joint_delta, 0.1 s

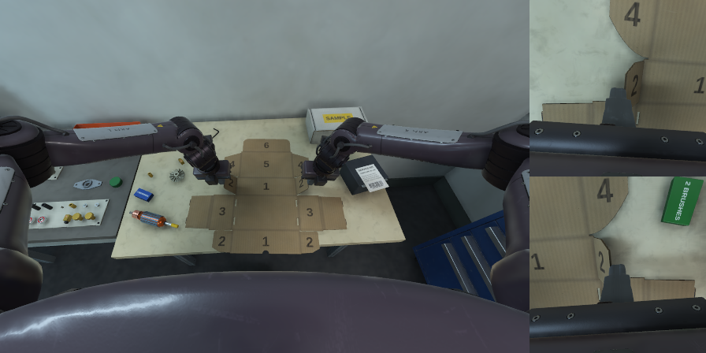R joints 78 38 -109 88 -52 -12 -42, 514 -165 839, 16 11 -98, 0 -99 -11, 0. L joints 78 37 -110 87 -51 -11 -43, 517 156 837, 16 -11 -98, -2 -99 11, 0. Torso joints 808. Base. Head 0 58. Camera 123 0 1504, 53 0 -85, 0 -100 0

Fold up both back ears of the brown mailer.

R499464520468474549511501 L498464520468475548511500 E499500
